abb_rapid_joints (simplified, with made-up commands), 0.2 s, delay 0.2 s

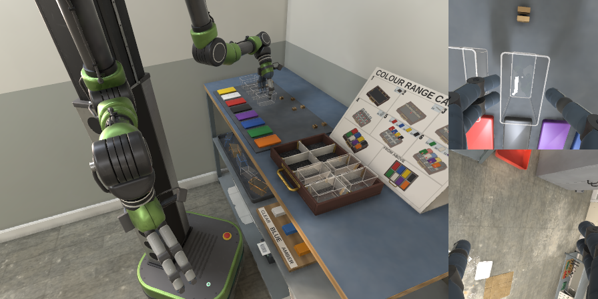R joints 47 -23 126 -2 -109 -13, 294 -426 174, 46 -31 -83, 69 -46 56, 126, tips 0 -75 146, 12 74 147, -12 74 147. L joints 70 5 81 35 -107 62, 267 552 67, 0 0 -100, 60 -80 0, 54, tips 0 36 145, 12 -35 147, -12 -35 147. Torso joints 816. Base. Camera 513 -628 643, -31 73 -60, 94 33 -9
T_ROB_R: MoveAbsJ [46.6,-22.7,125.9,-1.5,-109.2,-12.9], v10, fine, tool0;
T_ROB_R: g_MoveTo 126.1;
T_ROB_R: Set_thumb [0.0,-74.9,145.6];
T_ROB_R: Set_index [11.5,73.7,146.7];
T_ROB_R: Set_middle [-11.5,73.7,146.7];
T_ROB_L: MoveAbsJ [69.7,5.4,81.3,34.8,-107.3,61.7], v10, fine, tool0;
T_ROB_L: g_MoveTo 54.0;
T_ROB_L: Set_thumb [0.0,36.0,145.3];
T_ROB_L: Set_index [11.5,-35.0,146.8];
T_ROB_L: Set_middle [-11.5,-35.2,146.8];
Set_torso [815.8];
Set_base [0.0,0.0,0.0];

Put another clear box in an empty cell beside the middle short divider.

T_ROB_R: Set_index [11.5,73.6,146.8];
T_ROB_R: Set_middle [-11.5,73.6,146.8];
T_ROB_L: MoveAbsJ [69.7,5.3,81.5,34.8,-107.5,61.9], v10, fine, tool0;
T_ROB_L: g_MoveTo 30.7;
T_ROB_L: Set_thumb [0.0,22.1,142.3];
T_ROB_L: Set_index [11.5,-23.2,144.8];
T_ROB_L: Set_middle [-11.5,-23.3,144.8];
Set_base [0.1,-0.1,0.0];
